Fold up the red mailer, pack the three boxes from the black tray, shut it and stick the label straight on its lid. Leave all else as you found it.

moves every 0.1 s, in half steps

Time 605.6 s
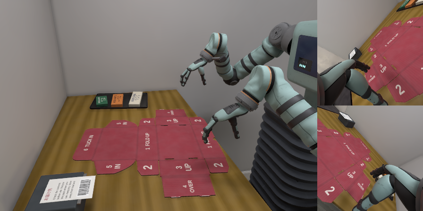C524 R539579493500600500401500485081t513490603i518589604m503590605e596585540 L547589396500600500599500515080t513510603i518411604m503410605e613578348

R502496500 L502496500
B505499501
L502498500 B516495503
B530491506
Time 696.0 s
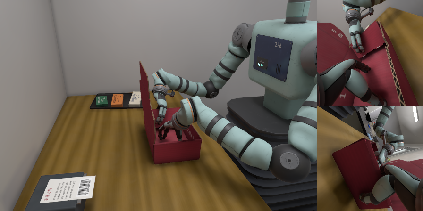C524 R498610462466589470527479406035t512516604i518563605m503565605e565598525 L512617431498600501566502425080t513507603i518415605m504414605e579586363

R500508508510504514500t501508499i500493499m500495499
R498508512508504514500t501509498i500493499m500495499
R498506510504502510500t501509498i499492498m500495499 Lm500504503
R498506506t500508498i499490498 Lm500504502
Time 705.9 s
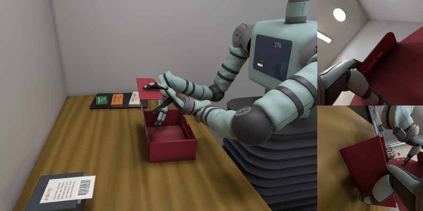C524 R497615464456588483515489402038t512514604i517564605m503564605e572601522 L493573430405523480523597504080t513511603i517414605m503410605e556565370

L518486504505500476500i500509502
L524480503507500466500i500510502e500492486
L524478503507498464500i500510502e500492488
L518478500507498464500i500510502e500494490
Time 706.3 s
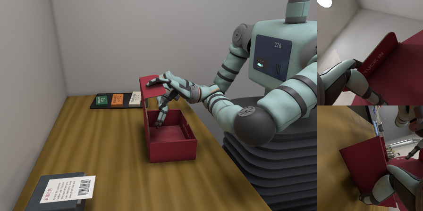C524 R497615464456588483515489402038t512514604i517564605m503564605e572601522 L498570431413546482545589509080t513511603i518417605m503410605e556563367

L512476496507500464500
L506474492507500464500
L502474490507500464500i499507501
L500472490507500464500
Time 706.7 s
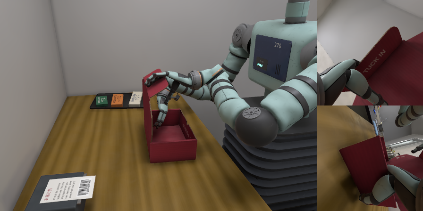C524 R497615464456588483515489402038t512514604i517564605m503564605e572601522 L499565429429569485567573513080t513511603i517424607m503410605e557563365

L500470490507500464500e496494502
L500476492505500474500i500490499e496494504
Li501487498e498498502
Li501488497
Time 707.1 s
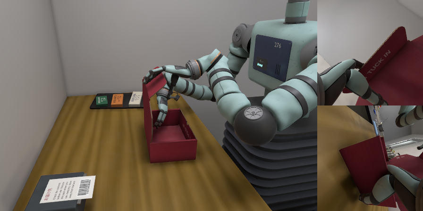C524 R497615464456588483515489402038t512514604i517564605m503564605e572601522 L500562427440579487578561515080t513511603i518415606m503410605e556562366

hold
Li500497499
hold
hold
L502496500
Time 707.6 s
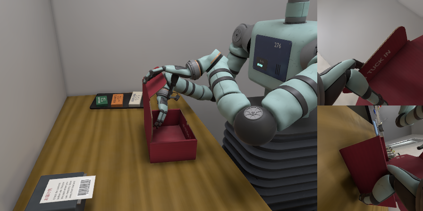C524 R497615464456588483515489402038t512514604i517564605m503564605e572601522 L500562427440579487577562515080t513511603i518411604m503410605e556562366

hold
hold
R500504504t500499500m500501500 L500498492502502498500
R500486510506496498500t500494500i500506500m500506500 L503496454502508488500
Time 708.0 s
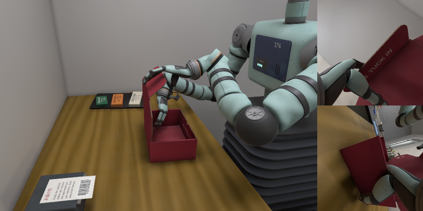C524 R497614465457589484515490402038t512514604i517565605m503565605e572601522 L500562425441580488579560514080t513511603i518411604m503410605e556562365

R502464514512494492500t500488500i500512500m500512500 L508494414503516476500e539448393
R506436508510500484500t500487500i500513500m500513500e447472519 L511492392503520472500e560428372
R514418500511508476500e435464520 L515490394503522474500
R518412498511512472500m500505500e425452526 L518492418498526482500
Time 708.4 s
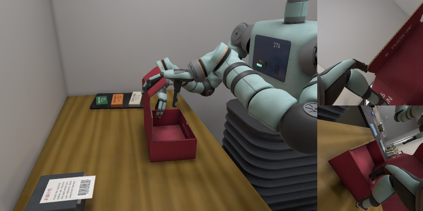C524 R499601467470595493512497401064t512501605i517578605m503578605e561595527 L502561404456590497590544502080t513511603i518411604m503410605e568549340

R514418506509514472500i500502500e429446530 L520496445494530490500
R507450530503522480500e467466533 L517500466490532498500
R501484554498532490500e513496536 L517500478488534504500
R500500564496536496500e533510535 L518502483488534506500
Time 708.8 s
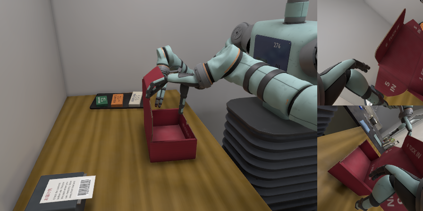C524 R500592475481598499492498400066t512500604i517579605m503579605e555589535 L506562396457590501587542476080t513511603i518411604m503410605e582541328

R500500566496538496500e537510533 L518502483490534504500
R498502564496538496500e535508531 L519502481490536504500
R496502564498538496500e535506527 L517502478488536506500
R490504562498536496500e529506521 L517504480488534504500
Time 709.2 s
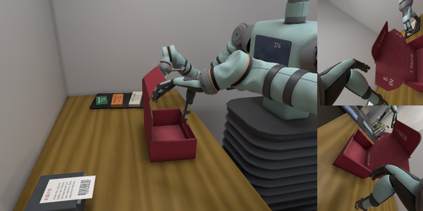C524 R500593489484599501464496407066t512500604i517579605m503579605e563591542 L509563392454589505576542450080t513511603i518411604m503410605e594535322

R484504560498536496500e526504515 L518504483490534504500
R478506557498538496500e518504510 L516506482490536504500
R472508555498538496500e512504504 L514506482488536504500
R467510553498538496500 L510508482488536506500
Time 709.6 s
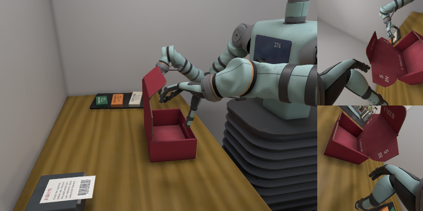C524 R494595501489599503439495421066t512500604i517579605m503579605e567592544 L512565388454588510558539428080t513511603i518411604m503410605e600525320

R465508553498538498500 L508510484488534506500
R465508553498538498500 L504512484488534506500
R467508551496536496500 L502516486488534504500
R465508551498536496500e492502492 L500518488488536504500
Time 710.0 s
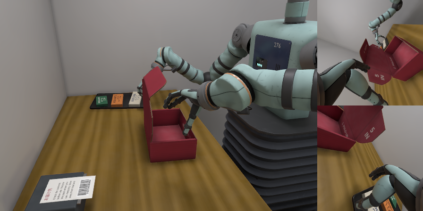C524 R486598513493600503419496441066t512500604i517579605m503579605e567591545 L513568384453587514537533413080t513511603i518411604m503410605e601523320

R465508551498538498500e490502488 L498518490488536506500
R465508551498538498500e490500492 L498518490488536506500
R465508551498538498500e486496494 L498518490490534506500
R465508553498538496500e482494492 L500510494494520504500
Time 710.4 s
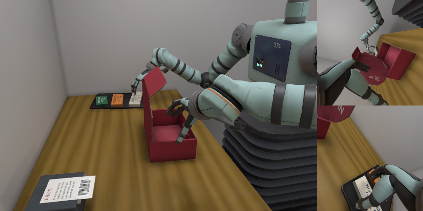C524 R478600524497600502406498467066t512500604i517579605m503579605e565591543 L512573382454587519512527405080t513511603i518411604m503410605e598532321

R465508553498538496500
R465508551498536498500
R467512549498536498500
R473528541498530498500
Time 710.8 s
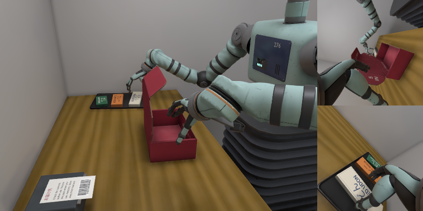C524 R470604535500600500400500494066t512500604i517579605m503579605e560589542 L512573382454587519512527404080t513511603i518411604m503410605e598532321

R481546529500522498500
R490532516
R498508504
R502498500500500502500 L502496500500502500500
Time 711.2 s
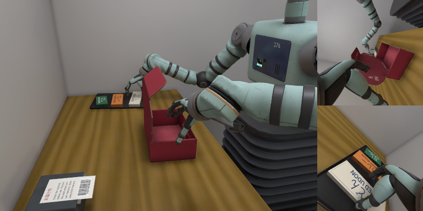C524 R468610538501600500400501501066t512500604i517579605m503579605e560589541 L512573382454587519511527404080t513511603i518411604m503410605e598532321

hold
hold
L502498502
hold
R504496500
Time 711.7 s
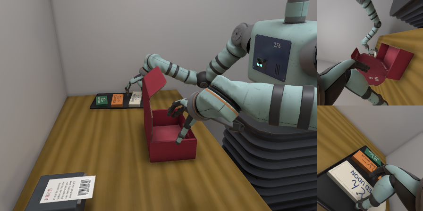C524 R468610538500600500400500501066t512500604i517579605m503579605e560589541 L512573382454587519511527404080t513511603i518411604m503410605e598532321

R504494502
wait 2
R502498500
hold
R502512500
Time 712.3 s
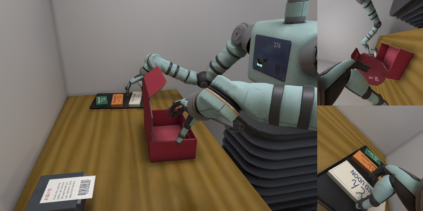C524 R468609538500600500400500501066t512500604i517579605m503579605e561589541 L512573382454587519511527404080t513511603i518411604m503410605e598532321

R502534502
R502538502
R502518502
hold
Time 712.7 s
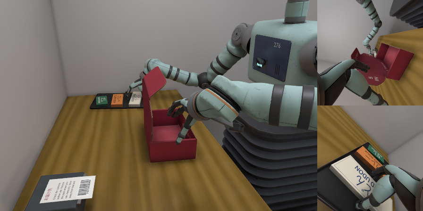C524 R468616539500600500400500501066t512500604i517579605m503579605e562591541 L512573382454587519511527404080t513511603i518411604m503410605e598532321

hold
R502498500t500503500i500497500m500497500
Rt500505500i500495500m500495500
Ri500495500m500495500
Rt500505500i500495500m500495500
Rt500505500i500495500m500495500
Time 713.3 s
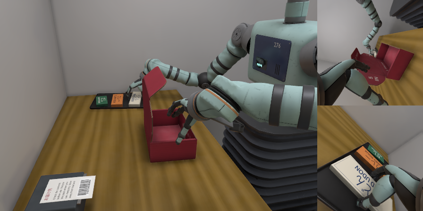C524 R468616539500600500400500501057t512504604i517574605m503574605e562591541 L512573382454587519511527404080t513511603i518411604m503410605e598532321

Rt500505500i500495500m500495500
Rt501500500i500499500m500495500
Rt501503500i500498500m500499500
Rt501509500i500495500m500498500
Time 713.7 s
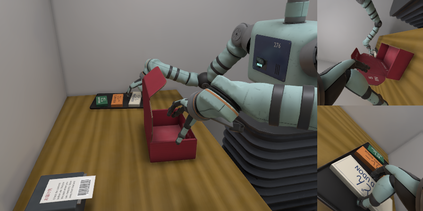C524 R468616539500600500400500501054t513505604i517572605m503571605e562591541 L512573382454587519511527404080t513511603i518411604m503410605e598532321

Rt500515500i500491500m500497500
Rt500515499
Rt500515498i500490499m500495499
hold
R502496500t500514499
hold
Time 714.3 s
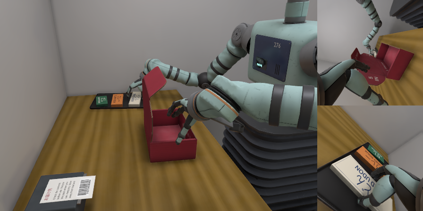C524 R468616539500600500400500501051t512508604i518570605m503571605e562591541 L512573382454587519511527404080t513511603i518411604m503410605e598532321

hold
R502488500
R504450498
R508414492
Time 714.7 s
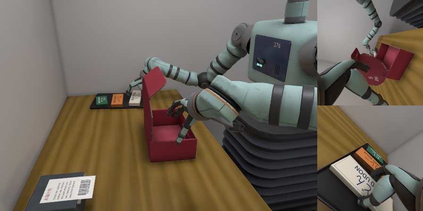C524 R468611538500600500400500501051t512507605i518570605m503571605e561590541 L512573382454587519511527404080t513511603i518411604m503410605e598532321

R531416469500496500500
R556434446500490500500
R570454432500486500500
R574466424500486498500e523524475
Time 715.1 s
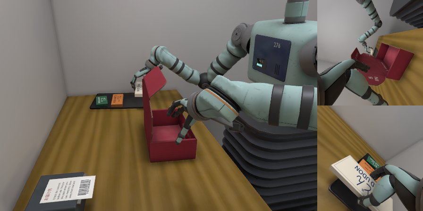C524 R478597528499600501400499495051t512507605i518570605m503571605e563592540 L512573382454587519511527404080t513511603i518411604m503410605e598532321

R572472420500486498500e519524469
R566476414498486498500
R555484405498490498500
R543488399
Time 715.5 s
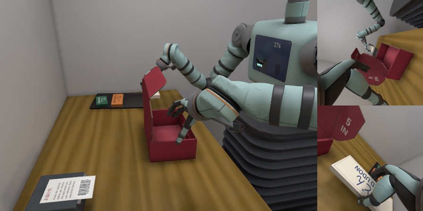C524 R492593509500600500401500486051t512507605i518570605m503571605e567596533 L512573382454587519511527404080t513511603i518411604m503410605e598532321

R533492395t502515499
R527494393
R525494393e486504440
R525496393e479496455
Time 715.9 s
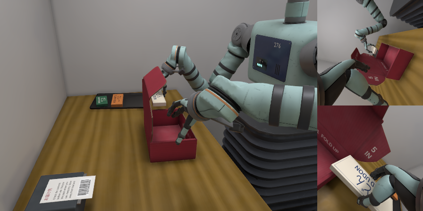C524 R498592486500600501401500486051t513507605i518570605m503571605e565598520 L512573382454587519511527404080t513511603i518411604m503410605e598532321

R525496395e473490467
R525496397e467486467
R525496395e459480467
R525496395e453472469
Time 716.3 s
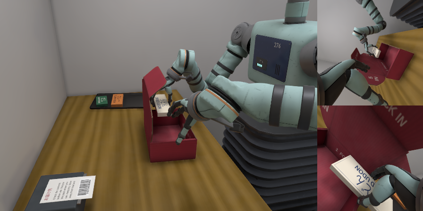C524 R503592462500600501401500486051t513507605i518570605m503571605e558596512 L512573382454587519511527404080t513511603i518411604m503410605e598532321

R525494397e449466467
R523502401e449464467
R518534424e464474487
R513566454e486488512
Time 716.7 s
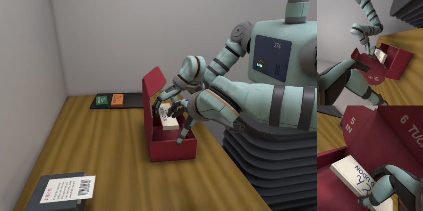C524 R508595441500600501401500486051t513507605i518570605m503571605e549589506 L512573382454587519511527404080t513511603i518411604m503410605e598532321

R506588482e497498532
R502596498e501502538
R500574504e501502528
R500542506e502500516
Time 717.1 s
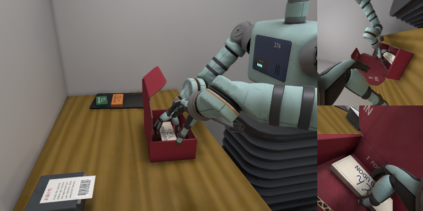C524 R509614438500600501401500486051t513507605i518570605m503571605e549589512 L512573382454587519511527404080t513511603i518411604m503410605e598532321

R502518504
hold
hold
hold
hold
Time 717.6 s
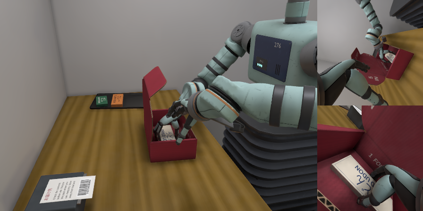C524 R509616438501600500401501485051t513507605i518570605m503571605e549590513 L512573382454587519511527404080t513511603i518411604m503410605e598532321

Rt500511499i500493500m500497500
Rt500504500i500498500m500499500
Rt500499500i500501500m500501500
Rt500499500i500501500m500501500
Rt500498500i500502500m500502500
Rt500498500i500502500m500503500
Rt500495500i500506500m500506500
Rt500494500i500507500m500509500
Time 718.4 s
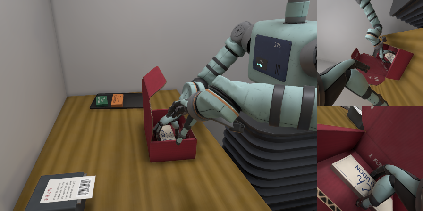C524 R509616438500600500401500485060t513503605i518576605m503575605e549590513 L512573382454587519511527404080t513511603i518411604m503410605e598532321

Ri500505500m500509500
Rt500498500m500507500
R500490502
R500452502
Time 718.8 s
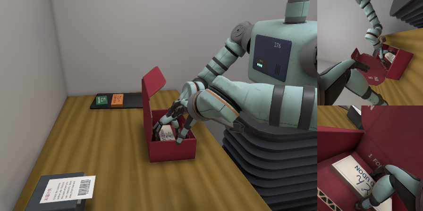C524 R508614438500600500401500486069t513499605i518579605m503583605e549589513 L512573382454587519511527404080t513511603i518411604m503410605e598532321

R502412502m500498500
R502396506m500497500e489492464
R500400516m500496500e477480477
R495434552e482486517
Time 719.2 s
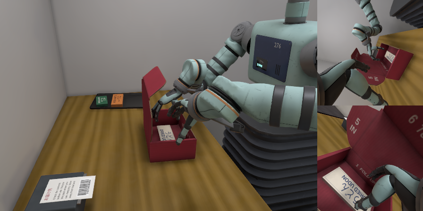C524 R508594441500600500401500485068t513499605i518579605m503580605e547588507 L512573382454587519511527404080t513511603i518411604m503410605e598532321

R490472588502502500500e498498562
R485492606
R485498610
R487500608
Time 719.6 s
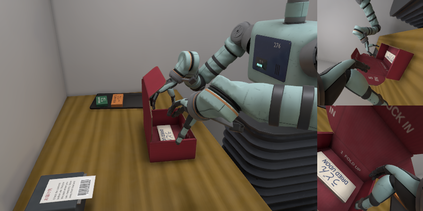C524 R505593463500600500401500486067t513499605i518579605m503579605e548588524 L512573382454587519511527404080t513511603i518411604m503410605e598532321

R487500604
R485500606500502500500
R483502606
R475502601
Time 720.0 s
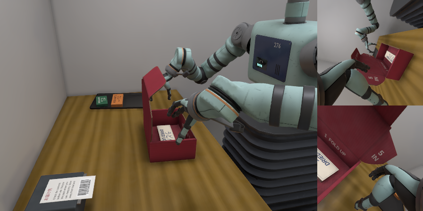C524 R501593486500600500401500487067t513499605i518579605m503579605e556584545 L512573382454587519511527404080t513511603i518411604m503410605e598532321

R461504595
R442508582
R424510570
R416512562
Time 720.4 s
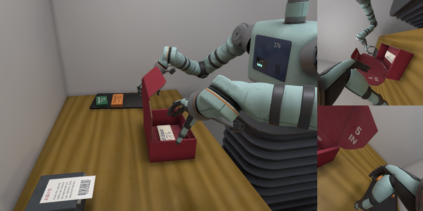C524 R487596503501600500401501487067t513499605i518579605m503579605e559579555 L512573382454587519511527404080t513511603i518411604m503410605e598532321

R414512558
R414512558
R414512558500502502500
R416512558
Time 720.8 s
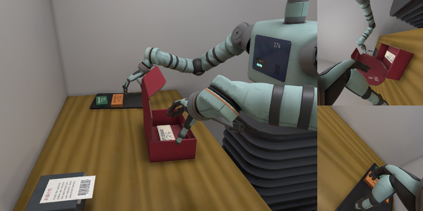C524 R467599517501600500401501487067t513499605i518579605m503579605e554575554 L512573382454587519511527404080t513511603i518411604m503410605e598532321

R416512558
R414512558502502502500
R416516554
R431534544
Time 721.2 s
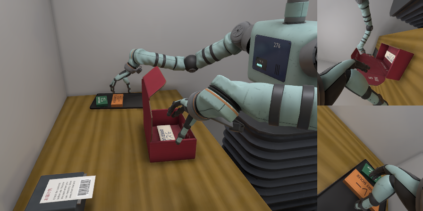C524 R449603529501600500401501488067t513499605i518579605m503579605e544570549 L512573382454587519511527404080t513511603i518411604m503410605e598532321

R451548533
R476534515
hold
hold
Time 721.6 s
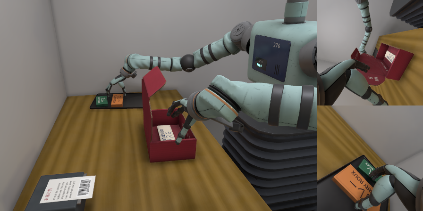C524 R444609533501600500401501488067t513499605i518579605m503579605e540568545 L512573382454587519511527404080t513511603i518411604m503410605e598532321

R504498498
R502502498
R502524500
R502544500
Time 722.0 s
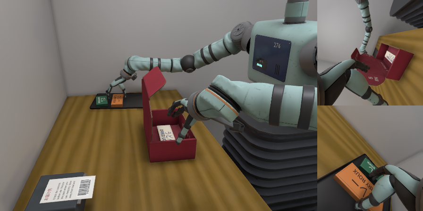C524 R444613533500600500401500488067t513499605i518579605m503579605e540569544 L512573382454587519511527404080t513511603i518411604m503410605e598532321

R502532500
hold
hold
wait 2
Rt500504500i500494500m500495500
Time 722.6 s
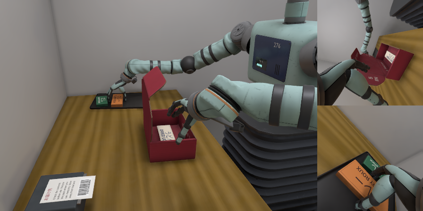C524 R444616533500600500401500488067t513499605i518579605m503579605e540570543 L512573382454587519511527404080t513511603i518411604m503410605e598532321

hold
Rt500504500m500495500
Rt500504500i500495500m500495500
Rt500504500i500495500m500495500
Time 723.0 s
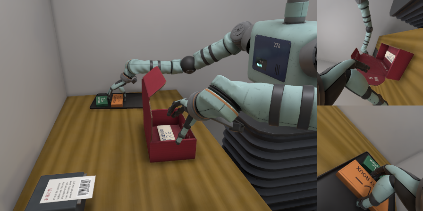C524 R444616533500600500401500488056t513504605i518572605m504573605e540570543 L512573382454587519511527404080t513511603i518411604m503410605e598532321

Rt500504500i500495500m500495500
Rt500499500i500499500m500495500
Rt500504500i500498500m500499500
Rt500510500i500495500m500499500
Rt501516500i500491500m500498500
Rm500497500
Rt501515499i500490499m500495499
